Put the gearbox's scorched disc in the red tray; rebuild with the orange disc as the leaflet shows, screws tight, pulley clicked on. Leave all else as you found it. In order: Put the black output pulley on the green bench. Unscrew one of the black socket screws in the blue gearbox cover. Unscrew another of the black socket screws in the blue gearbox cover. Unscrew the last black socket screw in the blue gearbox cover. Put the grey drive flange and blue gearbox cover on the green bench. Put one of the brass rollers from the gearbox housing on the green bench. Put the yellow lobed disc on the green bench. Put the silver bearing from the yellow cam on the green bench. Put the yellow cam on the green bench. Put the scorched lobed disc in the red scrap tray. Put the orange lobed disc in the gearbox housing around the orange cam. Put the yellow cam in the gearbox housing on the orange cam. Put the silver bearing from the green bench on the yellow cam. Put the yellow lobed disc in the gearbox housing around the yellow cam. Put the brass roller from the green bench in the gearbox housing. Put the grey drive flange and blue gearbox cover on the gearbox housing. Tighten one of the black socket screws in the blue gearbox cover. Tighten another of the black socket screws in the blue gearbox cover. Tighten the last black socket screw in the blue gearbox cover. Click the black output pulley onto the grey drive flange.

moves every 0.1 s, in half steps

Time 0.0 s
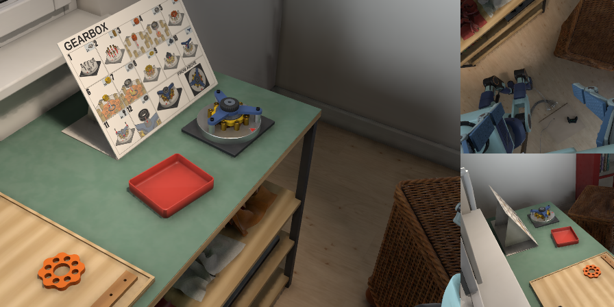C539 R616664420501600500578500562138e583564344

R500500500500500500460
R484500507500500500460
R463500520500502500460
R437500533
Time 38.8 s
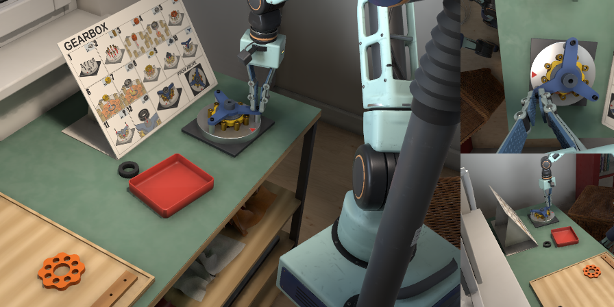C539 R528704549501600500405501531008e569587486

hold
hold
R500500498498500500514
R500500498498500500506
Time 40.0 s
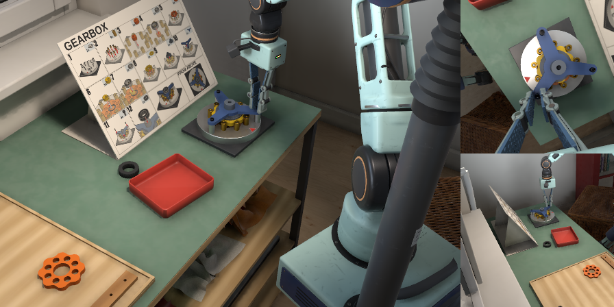C539 R528704549500600500440500580014e564586484

R500500500500616500500
R500500500500614500500
R500500502498614500500
R500500502498614500500
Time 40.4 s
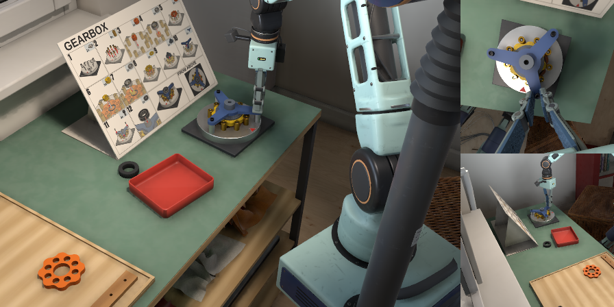C539 R528704549499600500524500597014e557585481

R500500500500614498500
R500500498500616498500
R498500500500614500500
R500500502500616500500
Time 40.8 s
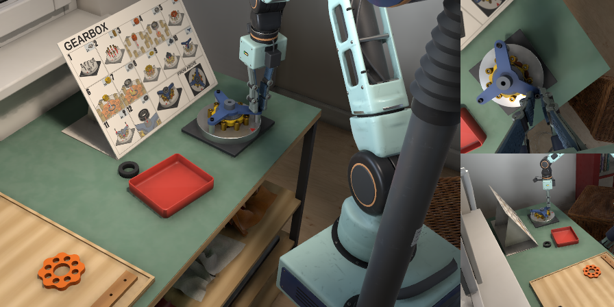C539 R528704549500600500589500545014e551585479

R500500500500614500500
R500500500498614500500
R500500500498614500500
R500500500500616500500
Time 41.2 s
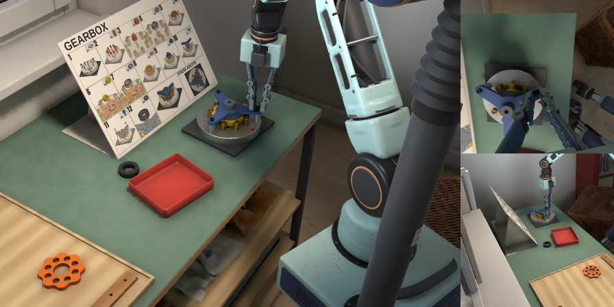C539 R528704549500600500596500471014e544586477

R500500498500616500500
R500500500500614500500
R500502500500614500500
R500502500500614500500
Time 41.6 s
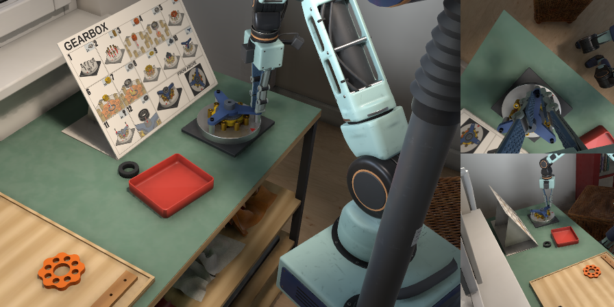C539 R528704549500600500528500404014e537587474

R500500500498614500500
R500500500498614500500
R500500500500612500500
R500500500500574500500
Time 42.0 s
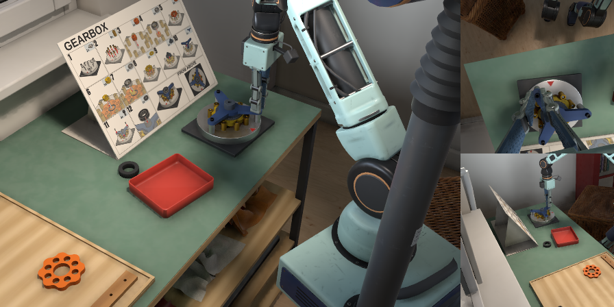C539 R528704549500600500445500416014e530590472

R500500500500528500485
hold
hold
hold
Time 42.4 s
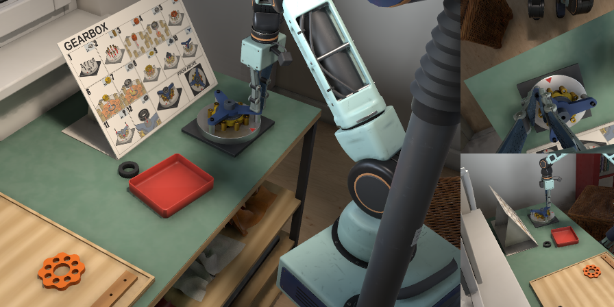C539 R528704549500600500435500424009e529590472

R500500500500496500500
R500500500500462500500
R500500500500416498500
R500500500500394500500
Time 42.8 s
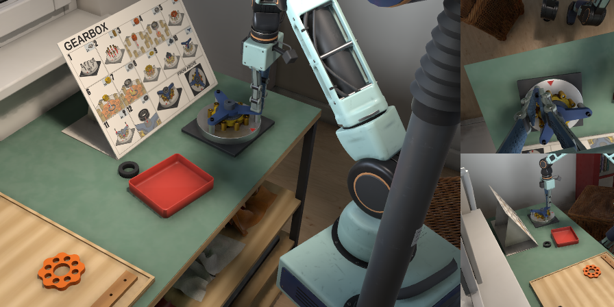C539 R528704549500600500462500408008e531589473

R500500500500388500500
R500500500500390502500
R502500500500388502500
R500500502502388500500
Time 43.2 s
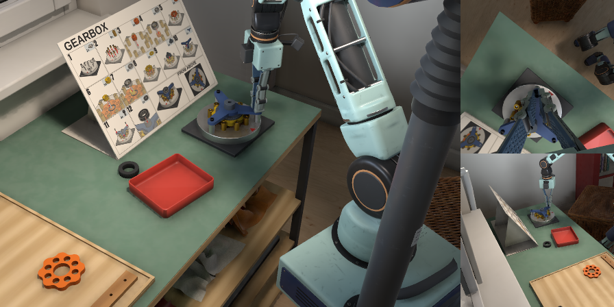C539 R528704549500600500534500406008e539587475

R500500502502388500500
R500500502500388500500
R500500502500388500500
R500500502500388502500
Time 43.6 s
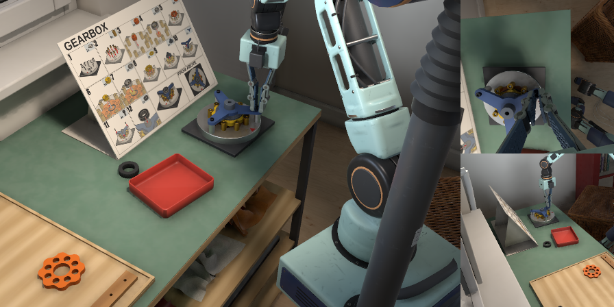C539 R528704549501600500597499474008e545585477

R500500502500388502500
R500500502502390500500
R498500502502388500500
R498500502500388500500
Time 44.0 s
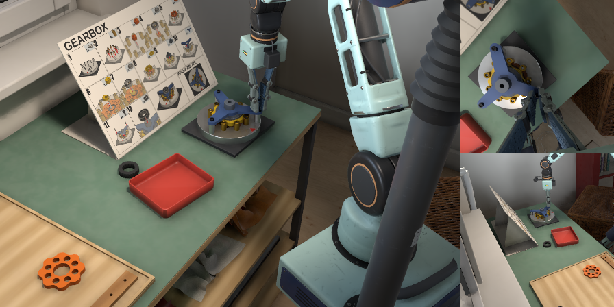C539 R529704549500600500583500556008e552585479

R498500502500388502500
R498500502500386502500
R498500502500388500500
R498500500500388500500
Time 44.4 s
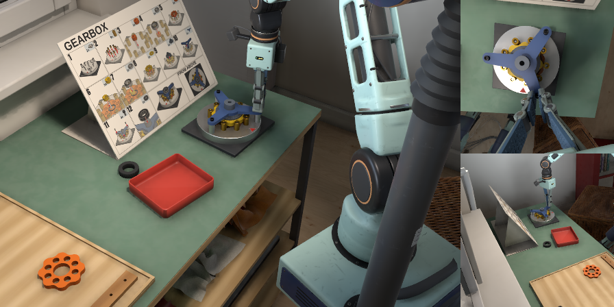C539 R529704549501600500513500599008e558585482

R498500500500388502500
R498500500500388502500
R498500500500388502500
R498498498500396500500
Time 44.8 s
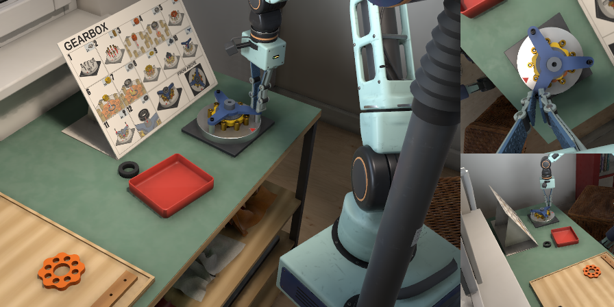C539 R528704549500600500434500575008e564586484

R500496498500406500500
R500498498500440500500
R500500500500476502500
hold
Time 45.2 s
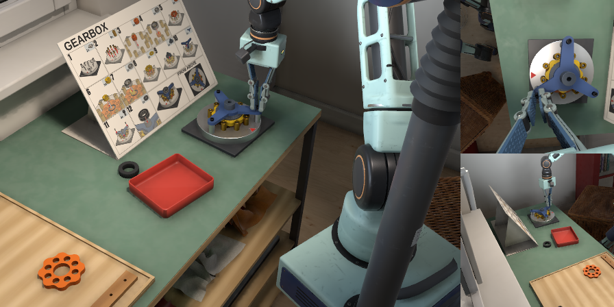C539 R528703549500600500407500537008e568587485

hold
R500502500
R500504500500500498514
R500504500500500500510
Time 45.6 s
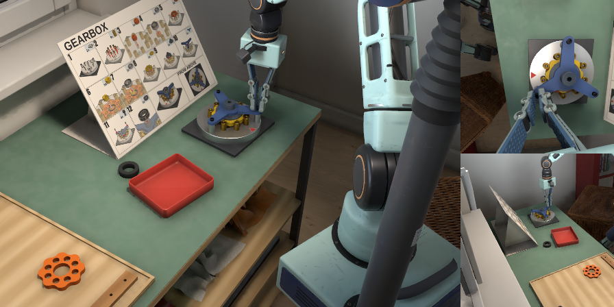C539 R528703549500600500407500537009e568587485

R500500500500500500500
hold
R500500500
hold
hold
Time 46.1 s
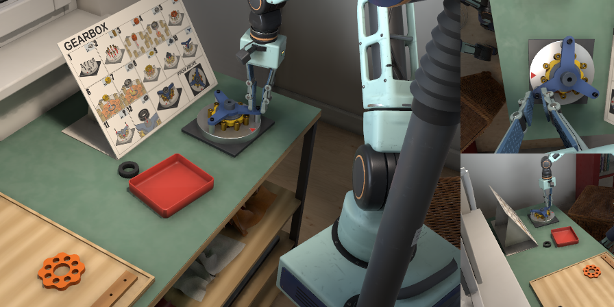C539 R528704549500600500407500536019e568587486

hold
R500488500
R500478500500504500500
R500478500500528500500
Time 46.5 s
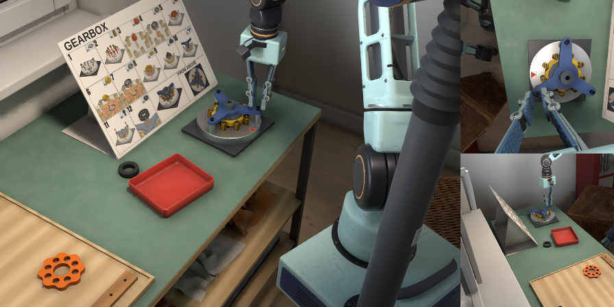C539 R528700549500600500409500540019e568586484

R498484498500556500500
R492480496500580500500
R486478493498598500500
R480482493498606500500
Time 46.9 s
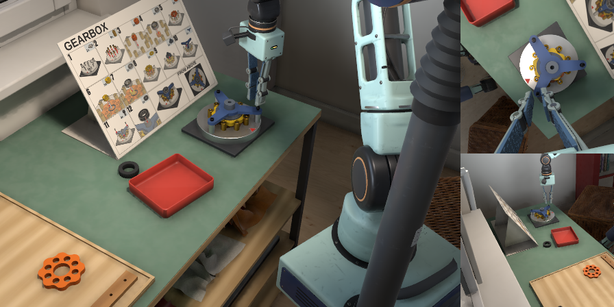C539 R526696548500600500451500587019e564583481

R478488491500608500500
R475492489500608500500
R475494489500608500500
R473496489500608500500
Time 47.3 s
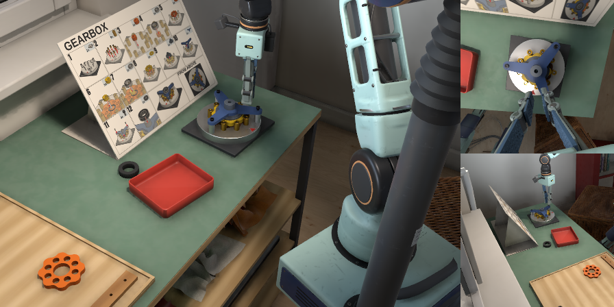C539 R521695546500600500531500595019e556582477

R473498487498608500500
R473500487498608500500
R475500489498610500500
R475500489500608500500
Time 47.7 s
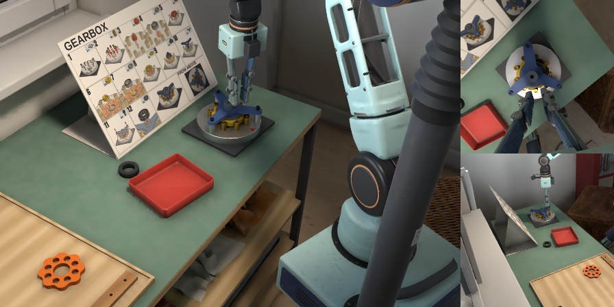C539 R515694543500600500591500541019e549582474

R475500489500606498500
R473500489498606500500
R473500489500608500500
R475502489500610500500
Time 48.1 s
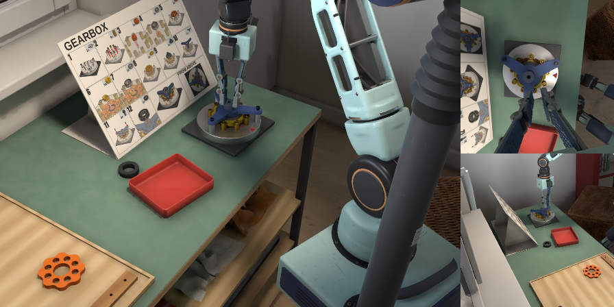C539 R510694541500600500596500472019e541582470

R473502487500608500500
R473504489500606500500
R473504489500608500500
R475508489498610500500
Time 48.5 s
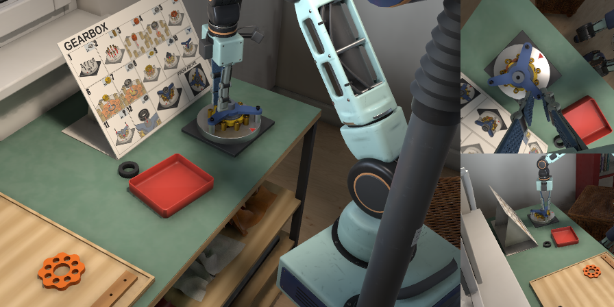C539 R504695538500600500535500406019e534584466

R479512489498608500500
R482518491500608500500
R486522493500604500500
R492520496500586500500
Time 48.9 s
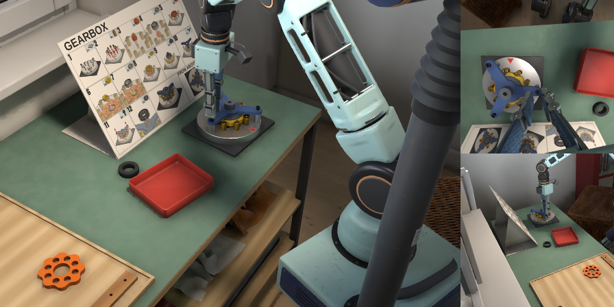C539 R500699537500600500458500409019e526587463

R496516500500560500500
R498508500500532500500
R500502500500510500500
hold
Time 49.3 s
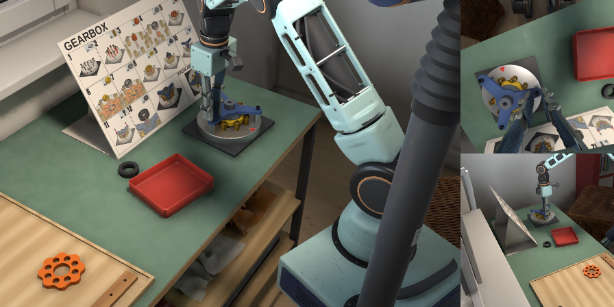C539 R500701537500600500440500420019e523588462

hold
R500502500500500500496
R500504502
R498508502
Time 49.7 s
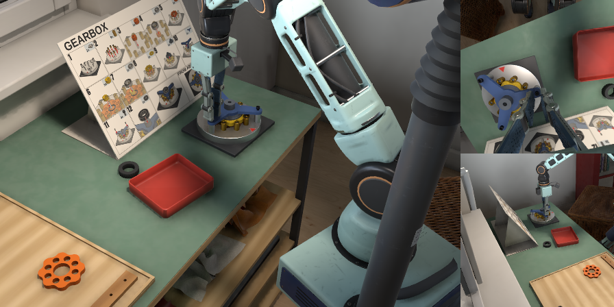C539 R500701537500600500440500420015e523588463

R498510502
R500508502
R500506500
R500506500
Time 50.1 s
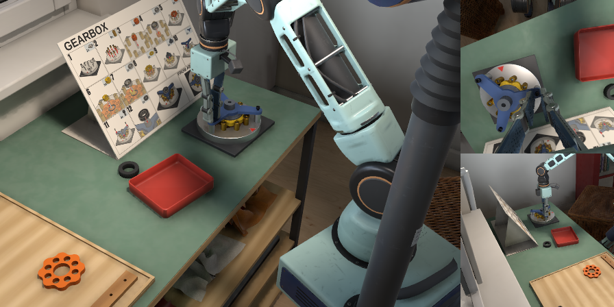C539 R500703537500600500440500420015e523589463

hold
R500504500
R500504500
R500506500
R500500500
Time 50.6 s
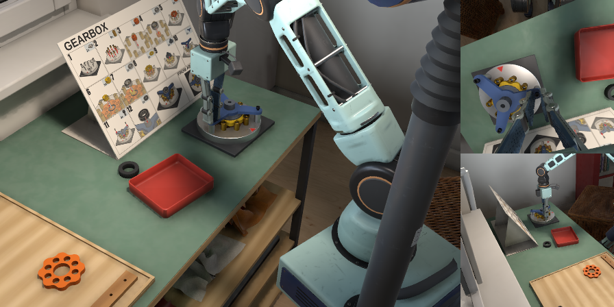C539 R500704537500600500440500420015e522590464

hold
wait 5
R500500500500500500485
hold
hold
